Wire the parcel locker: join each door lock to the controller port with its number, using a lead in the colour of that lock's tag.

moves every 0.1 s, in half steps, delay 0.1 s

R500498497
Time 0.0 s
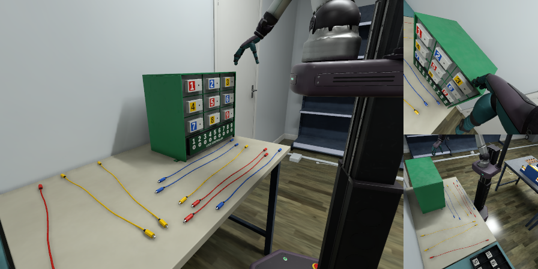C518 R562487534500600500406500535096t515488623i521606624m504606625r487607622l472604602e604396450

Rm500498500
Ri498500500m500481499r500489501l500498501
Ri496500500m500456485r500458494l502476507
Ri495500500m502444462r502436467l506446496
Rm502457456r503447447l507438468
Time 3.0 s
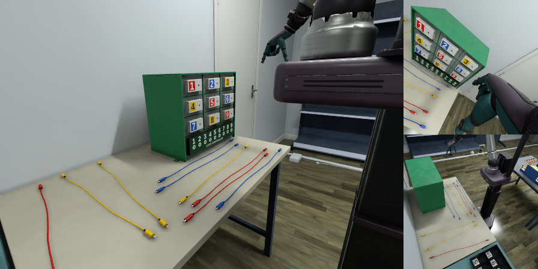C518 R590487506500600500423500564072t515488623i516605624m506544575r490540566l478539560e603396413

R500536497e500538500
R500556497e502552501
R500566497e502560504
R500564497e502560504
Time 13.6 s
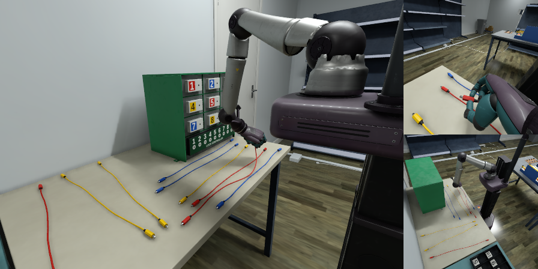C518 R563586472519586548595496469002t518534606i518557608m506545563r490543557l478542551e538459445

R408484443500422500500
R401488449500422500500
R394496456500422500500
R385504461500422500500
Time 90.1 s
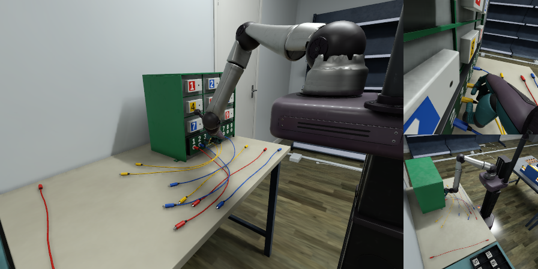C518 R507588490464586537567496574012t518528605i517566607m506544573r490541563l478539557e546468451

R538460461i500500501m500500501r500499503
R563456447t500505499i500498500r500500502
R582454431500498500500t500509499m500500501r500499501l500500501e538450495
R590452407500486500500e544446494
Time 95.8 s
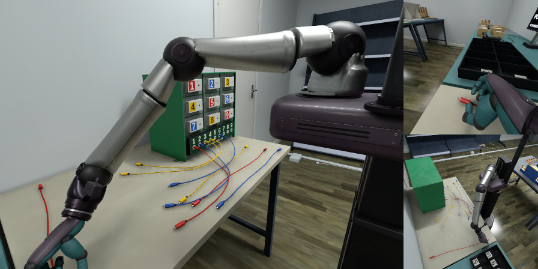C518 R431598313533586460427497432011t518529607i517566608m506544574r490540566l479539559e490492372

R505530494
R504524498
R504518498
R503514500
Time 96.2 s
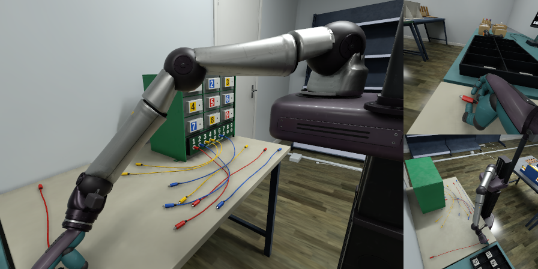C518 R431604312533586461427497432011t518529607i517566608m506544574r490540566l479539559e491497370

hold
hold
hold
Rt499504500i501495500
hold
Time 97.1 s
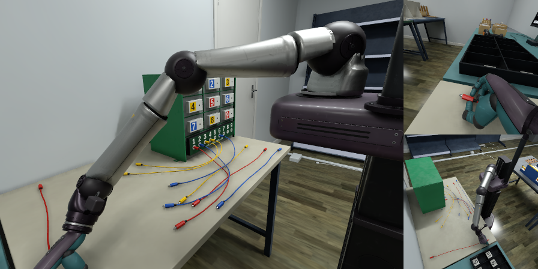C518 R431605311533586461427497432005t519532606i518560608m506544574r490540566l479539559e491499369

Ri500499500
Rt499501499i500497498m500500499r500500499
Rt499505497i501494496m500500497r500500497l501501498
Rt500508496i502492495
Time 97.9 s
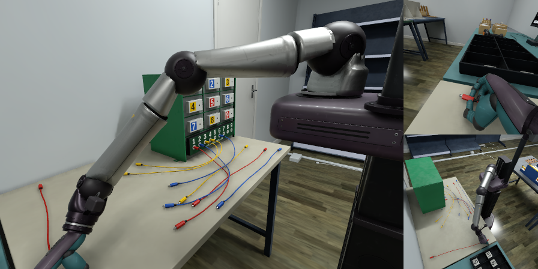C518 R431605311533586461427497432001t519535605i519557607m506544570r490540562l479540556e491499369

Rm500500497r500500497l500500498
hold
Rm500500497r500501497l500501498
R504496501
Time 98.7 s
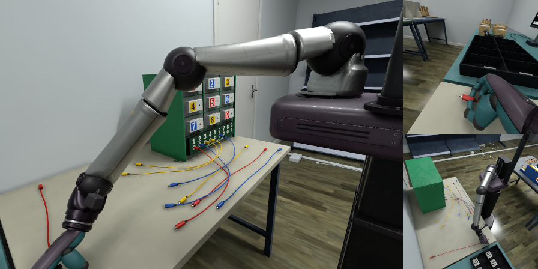C518 R431602311533586461427497432001t518535606i519557608m507544564r490541557l479541552e491497370

R507426510500502500500r500502499
R521420535499508502500
R545432574500518500500r500501500
R570452612500526500500
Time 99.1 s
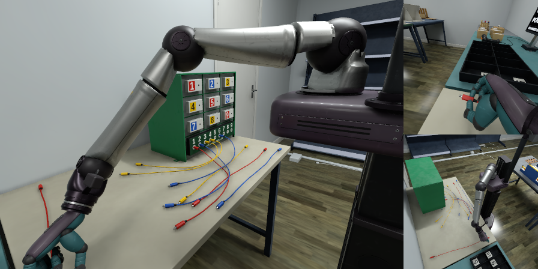C518 R433591314532586460425496434002t518534606i518557608m507545563r490543556l478542551e490486373

R585468638500532500500e537424657
R592480650500534500500t500504498i501495498e553448676
R595486652500536500500t500505497i501494497
R596486653498536499500i501493497
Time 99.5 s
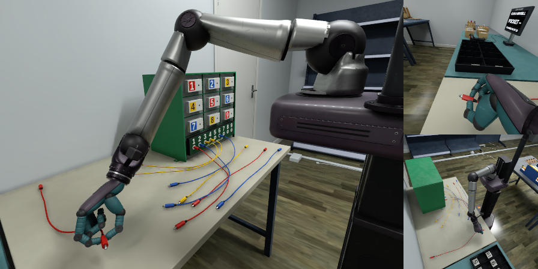C518 R445586336524586454415496448002t518534606i518557608m507545563r490543556l478542551e495472397

R598490652498536499500t501507497i502493496e603492675
R596490653498536499500t501504499i501495498r500501499e622500669
R595490652501536498500t501503499i501496498r500501500e639506659
R594488654501536498500
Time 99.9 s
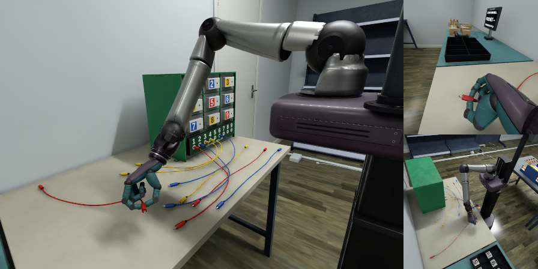C518 R460585360514586450406496467002t518534606i519557608m507545563r490543556l478542551e511469426

R595488652500536500500
R595490652500536500500e653488593
R595490652500536500500e645480570
R594490654500538500500e640472552
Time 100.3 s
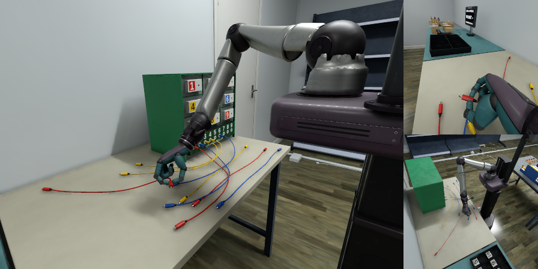C518 R474583385503586449401496487002t518534606i519557608m507545563r490543556l478542551e536470447

R594492654500542500500e635470538
R595494652500548500500e643478531
R594496649500558500500e661494527
R590498642500566500500
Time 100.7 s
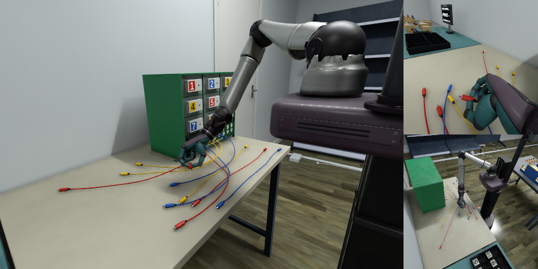C518 R489582410491586449401496511002t518534606i519557608m507545563r490543556l478542551e560466455

R584502627498572499500
R574504610498574499500
R565506598500576500500t501504498
R559508592501578498500t501505497i501494497
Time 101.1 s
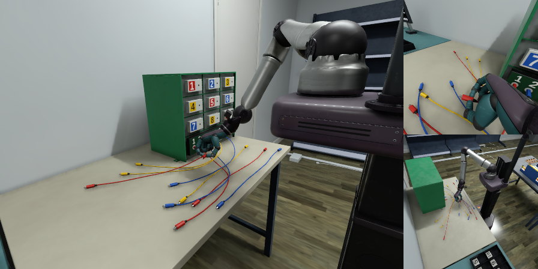C518 R501582431472585456413496549002t518534606i519557608m507545563r490543556l478542551e583466457

R559510589502580497500t501506497
R560508588502580497500t501507497i501493496
R560508588501578498500t501508496i501492495
R558508587503578500500
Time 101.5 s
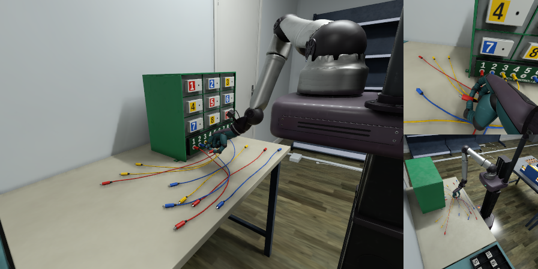C518 R510583446456585472442497581002t519534606i519557608m507545563r490543556l478542551e583462456

R557508585503578500500t501510496i502491496
R555508584501578498500
R555508584500580500500
R555506584500580500500
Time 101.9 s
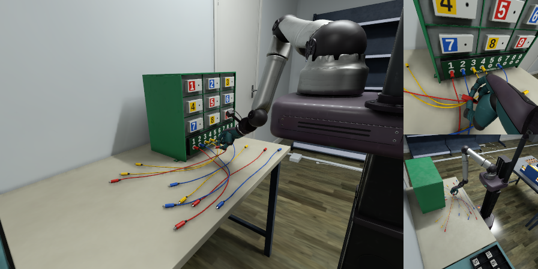C518 R519585461449586493481497598001t519535606i520557608m507545563r490543556l478542551e582462456

R554506583500580500500
R552506582500578500500
R549506582500576500500
R546506580503574500500e482516504
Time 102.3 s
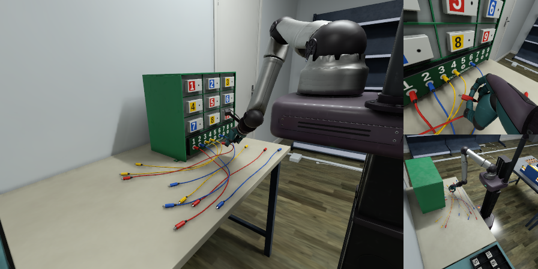C518 R528586476451586515525497597001t519535606i520557609m507545563r490543556l478542551e580464457

R540506578503568500500
R522508575501560498500i500490494r500500499
R497508576500546500500
R472508573500532500500t501508496i501491495
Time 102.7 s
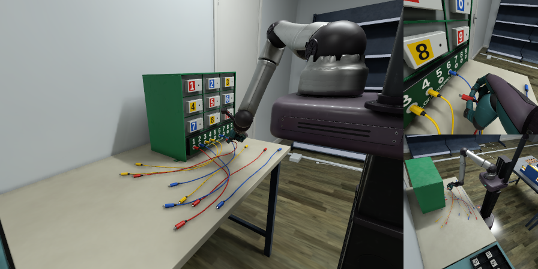C518 R534587490460586533558496581001t519535606i518556608m507545563r490543556l478542551e577466457

R453508565500520500500t501507496i502492496
R450506553t501504498i501495498
R455504539
R470502525
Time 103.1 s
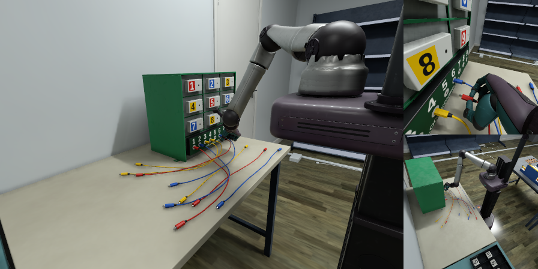C518 R528589501464586537567496574002t519534606i519557609m507545563r490543556l478542551e570469458

R483500513r500500501
hold
hold
hold
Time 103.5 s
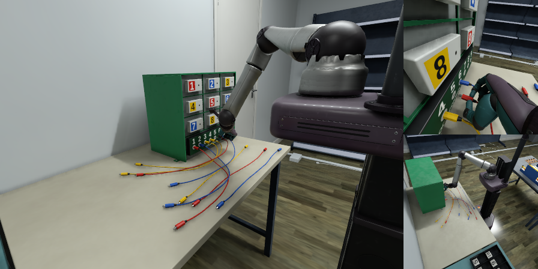C518 R525589503464586537568496574002t520534606i518557609m507545563r490543556l478542551e568471458

hold
hold
hold
R500500497
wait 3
R493500503
R488500506
R486500509
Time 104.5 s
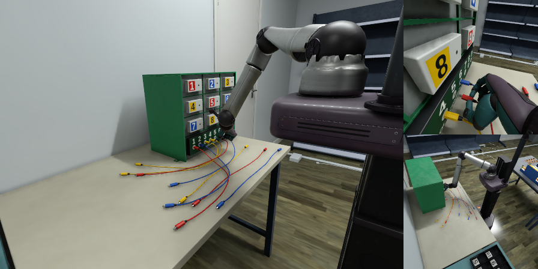C518 R524590503464586537567496574002t520534606i518557609m507545563r490543557l478542551e567471458

R487500511
R490498507e499508502
R491498506
R494496505
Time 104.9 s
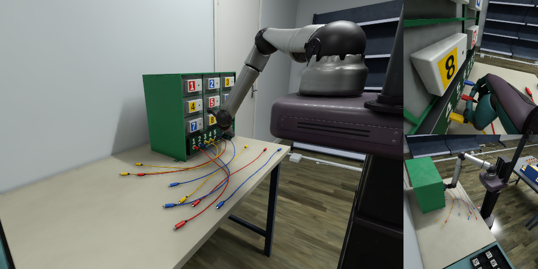C518 R522590505464586537567496574002t519534606i518557609m507545563r490543557l478542551e566472458

R493496507t500504498i501494496
Rt500505498i501493496
Rt501506497i502493495r500500499
Rt502507497i502492495
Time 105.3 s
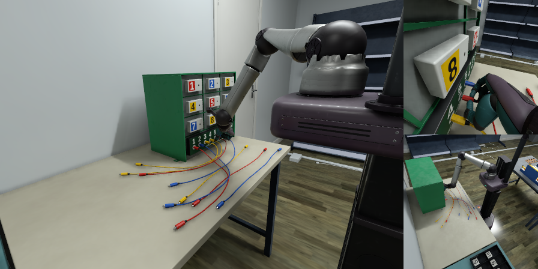C518 R521590506464586537568496574001t518534606i518557608m507545563r490543557l478542551e566472458

Rt502508497i502491495
Rt502509496i501490495
hold
Rt503515492i503485491m500500501r499500501
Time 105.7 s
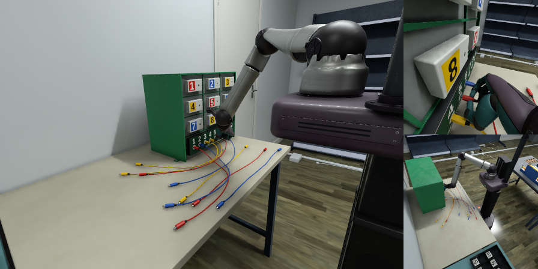C518 R521590506464586537568496574001t518534606i518556608m507545563r490543556l478542551e566472458

Rt504521487i505480485
R493498503t504522487
R488498506i505479485m500500499r500500499
R484498508
R480496510
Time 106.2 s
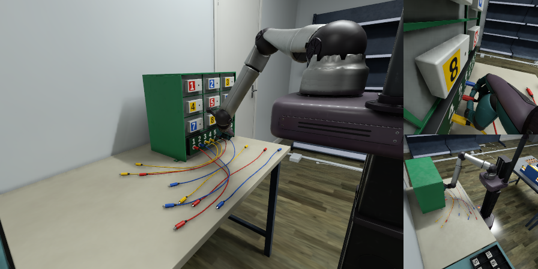C518 R521590506464586537568496574001t518535606i518557608m507545563r490543556l478542551e566472458

R476496512
R472496515
R472496515t504521486
hold
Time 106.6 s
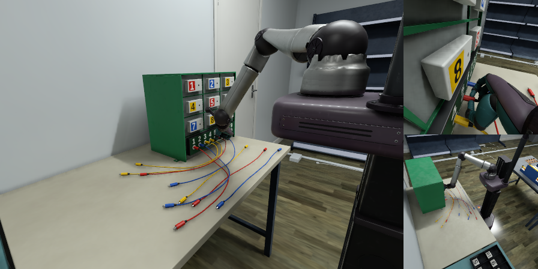C518 R520589507464586537568496574000t516536606i518557608m507545563r490543556l478542551e565473458

hold
hold
R488496503
R494496501
R500498497
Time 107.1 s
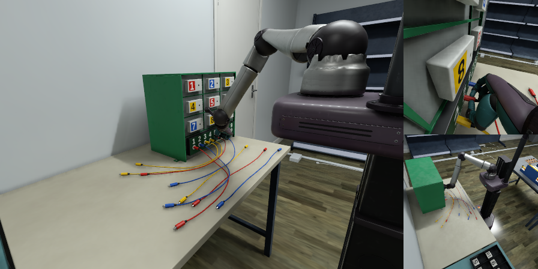C518 R519590507464586537568497573000t515536605i518557608m507545563r490543556l478542551e565473458

R504498495
R505498494
hold
hold
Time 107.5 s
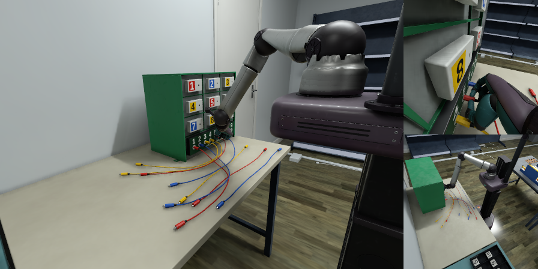C518 R519590507464586537568496574000t516536606i518557608m507545563r490543556l478542551e565472458

hold
Rt502511494i503488493
Rt499500500i500499500
Rt500498500i500502500
Rt500495501i500504500
Rt500491501i499509499m500499503r500499502l500499501
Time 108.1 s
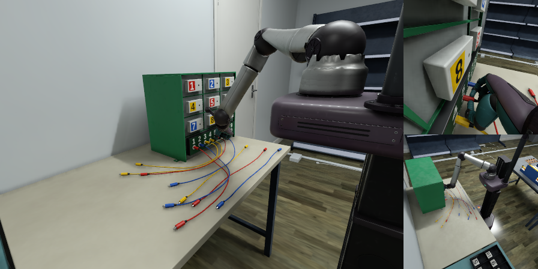C518 R520589507464586537567496574002t516535606i518559609m507545563r490543556l478542551e565472458

Rt501490501m500499506r500500504l501497503
Rt500489501i499505499m500500507r500499504l501498505
Rt501489500m500500506r500498506
R499492492t501489500m500500506r500498505l500500502
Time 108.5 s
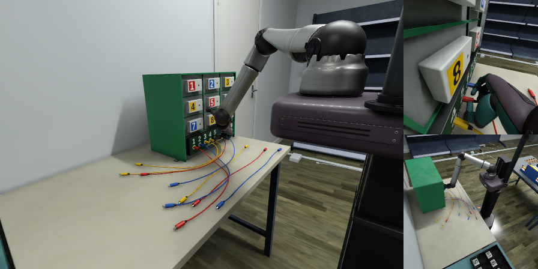C518 R521589507464586537568496574007t517532606i518563607m507544569r490542560l479539555e566472458

R503480485t501489500i499505501m500499504r500499504l500500502
R512468477t500489500m500500502
R526462467i500501501m500500501r500500502l500500502
R548458461t499499499i500499500
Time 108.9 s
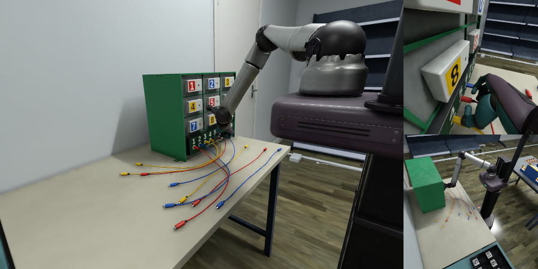C518 R521586505464586537567497574019t518522606i517568608m507543573r490540565l478539557e566469457

R569456446t500506501i500498500l501500502e549450491
R590456434500506500500t500507501e558448488
R609456424500518500500t500506501e562450486
R606466436500536500500
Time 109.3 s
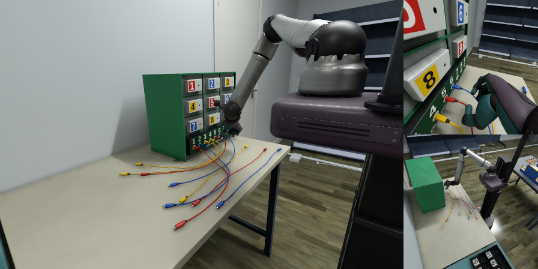C518 R532579497465586537569496573014t517526606i517566608m507543574r490540566l479539559e573461456

R584482462500554500500
R557500492500568500500
R538512513500574500500
R530516524500578500500e479546515
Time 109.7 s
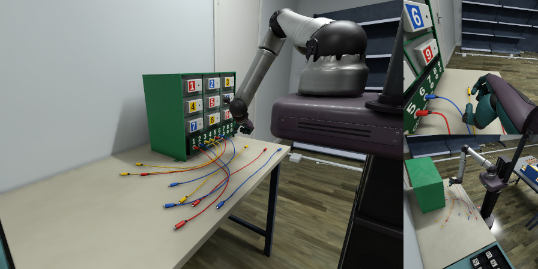C518 R546577492477586546586496550012t517528606i517566608m507543574r490540566l479539559e578458455

R527518527500578500500e484552515
R526518526500578500500e488558516
R524518525500574500500e485556514
R522520524500570500500e483558513
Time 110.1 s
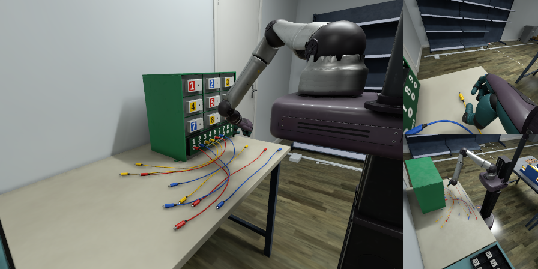C518 R552579496498585552600496509012t517528606i517566608m507543574r490540566l479539559e575465457

R522528524500562500500e487558511
R519540521500550500500e487566511
R516556519500536500500
R511560515500522500500
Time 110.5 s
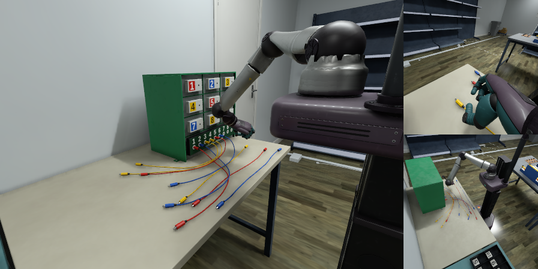C518 R556585500516586549597496475012t517528606i517566608m507543574r490540566l479539559e573475459

R507554510
R504538505
hold
hold
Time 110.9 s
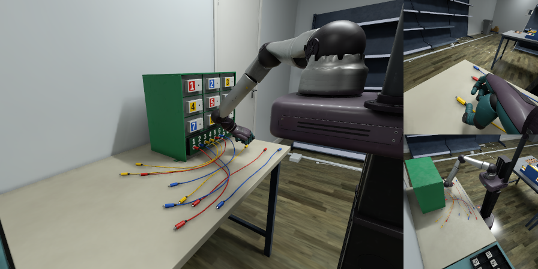C518 R557593502519586548595496469012t517528606i517566608m507543574r490540566l479539559e571484460

hold
hold
R509508509
R514518518
R521530525502502501500
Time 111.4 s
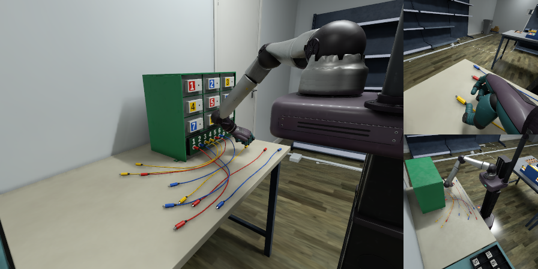C518 R557594502519586548595496469012t517528606i517566608m507543574r490540566l479539559e570485460

R521536525
R516538519
R511536513500502500500
R505530504
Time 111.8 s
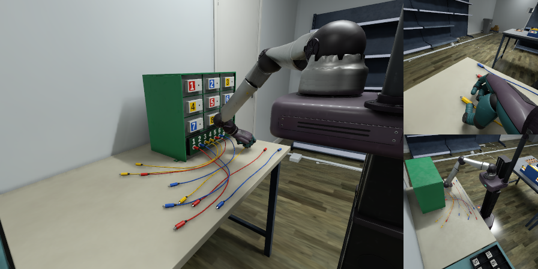C518 R560599507519585548595497468012t517528606i517566608m507543574r490540566l479539559e571490460

R502524501
R501520498
R501516498
hold
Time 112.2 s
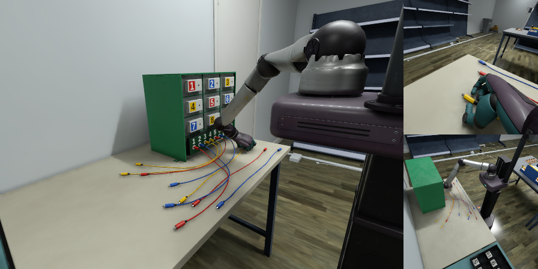C518 R561604508520586548594497467012t517528606i517566608m507543574r490540566l479539559e570495460

hold
Rt499497501i500499500
Rt499501500i501495498m500500499r500500499l500500499
Rt499505499i501492497m500500497r500500497l500500497
Rt500507498i502491496
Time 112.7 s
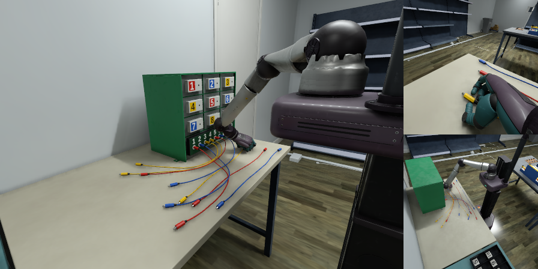C518 R561605508519585548594497467011t518528605i518565607m507543574r490540566l479539559e570495459

Rt500508499i501493498m500500497r500500497
Rt500506499i501495499m500500497r500500497l501501498
Ri501495499m500500497l501501498
Rt500506499i501494498m500500497r500500497l501501498
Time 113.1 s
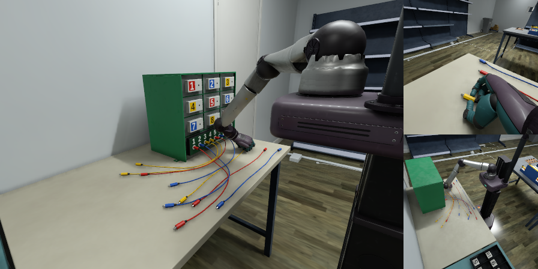C518 R560605508519586548594497467002t519534604i519558605m507543570r490540562l479539556e570495459

Rt500506499i501493498m500500497r500500497l500500498
Ri501492497m500500497l500500498
Rm500500497r500501497l500500498
Rl500501498
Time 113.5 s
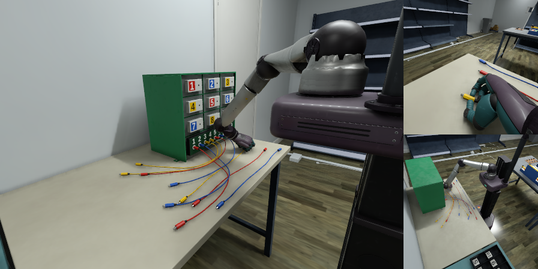C518 R561605508520586548594497467001t519535604i519558607m507543566r490540559l479540553e569495459

Rt500506498m500501498
R502502497
R502492497r500501499l500501499
R502478497
R501464498
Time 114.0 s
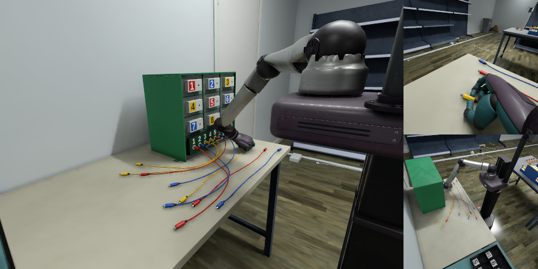C518 R561604507520586548594497467001t518535605i519558607m507544563r490541557l478541551e569495459

R501450498t500503499i501494497m500501499r499501499
R500432500500496500500t500501500i501497498
R502420501500488500500
R501426508500470500500m500500501r500501500l500500501
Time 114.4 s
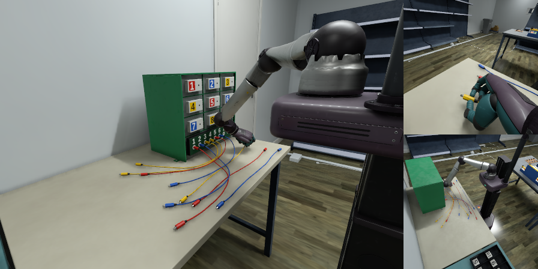C518 R561596508519586548595497468002t518535605i519558607m507545562r490542556l478542551e571489460

R502448514500450500500
R502472518500434500500e534442495
R503488520500426500500
R502494521500422500500
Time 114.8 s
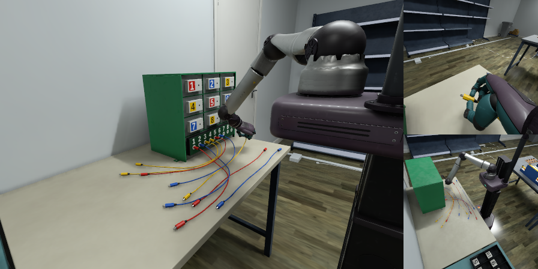C518 R560588510505586551600497495002t518534606i519558607m507545563r490543556l478542551e575477459

R504498522500422500500
R502498524500422500500
R502498524500424500500t500503499i500496498
R499498522500428500500t500504498i500495497
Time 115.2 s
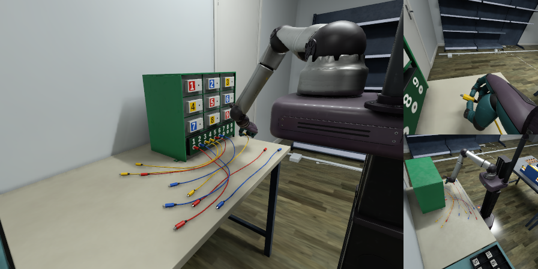C518 R560588515483586549593497538002t518534606i519558607m507545563r490543556l478542551e581470458

R492500524500434500500t501505498i501494497m500500499
R477502532500446500500t501506497i501493496l501500500e531502498
R458504544500458500500e510514503
R445504552502474501500e485522507
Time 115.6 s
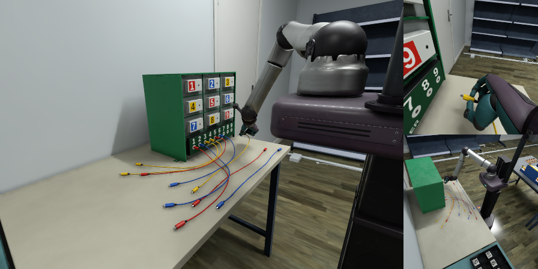C518 R557588519468586540574497568002t518535605i519557607m507545563r490543556l478542551e587467457

R441506551500486503500t501502499i501496498l500500499
R448504541i501497498
R461502531t500501500m500500501l500499500
R476500517
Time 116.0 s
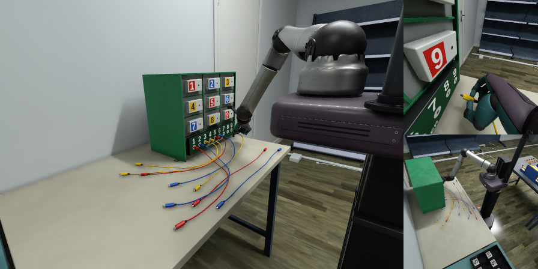C518 R548590527463585537568497574002t519535605i519558607m507545563r490543556l478542551e583471458

hold
hold
hold
hold
R493500503
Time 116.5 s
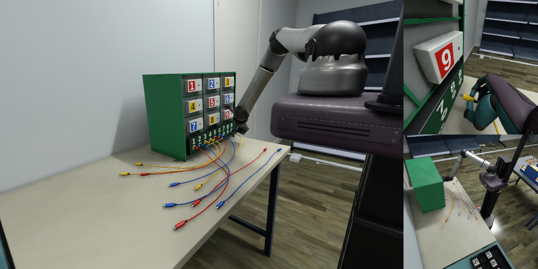C518 R546590529463585537568497574002t518534606i519558607m507545563r490543556l478541551e581472459

R485502507
R481502509
R483502510
R487500508
